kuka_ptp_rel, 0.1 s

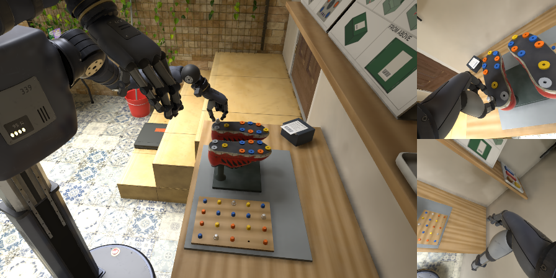R joints 120 10 -78 101 -95 102 -91, 438 55 613, 0 0 -100, 100 0 0, 96, tips 15 -12 123, 21 106 124, 4 106 125, -13 107 122, -28 104 102. L joints -36 42 45 112 42 -65 20, 331 593 226, 0 0 -100, -84 -55 0, 10, tips 22 -30 124, 15 -65 125, 6 -45 64, -10 -42 57, -22 -41 52. Torso joints 875. Base. Camera 718 -268 843, -35 71 -61, 89 45 0

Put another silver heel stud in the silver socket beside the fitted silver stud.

L: PTP_REL {A1 0.77, A2 0.73, A3 -0.50, A4 1.36, A5 -0.47, A6 -1.72, A7 1.61}
L: GRIP(13.3)
L: SET_thumb({thumb_x -1.7, thumb_y 0.5, thumb_z 0.0})
L: SET_middle({middle_x 0.0, middle_y 0.5, middle_z 4.2})
L: SET_ring({ring_x 0.1, ring_y -0.3, ring_z 2.8})
